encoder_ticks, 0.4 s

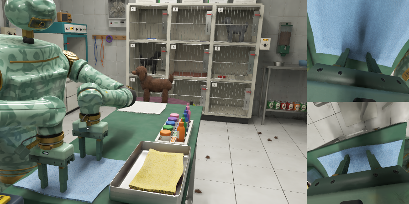R joints 105 64 -109 138 -130 93 -42, 360 -248 20, 1 0 -100, -100 2 -1, 51. L joints 78 5 -81 108 116 -130 56, 366 -46 20, 0 -1 -100, -100 0 0, 50. Torso joints 237. Base. Camera 794 -823 430, -25 94 -24, 96 27 3
3245,2777,806,3618,569,3110,1570,51,2939,2101,1128,3281,3366,572,2685,50,237,0,0,2048

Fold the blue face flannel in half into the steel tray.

3241,2777,805,3618,565,3107,1572,51,2935,2102,1127,3281,3361,574,2683,50,237,0,0,2048
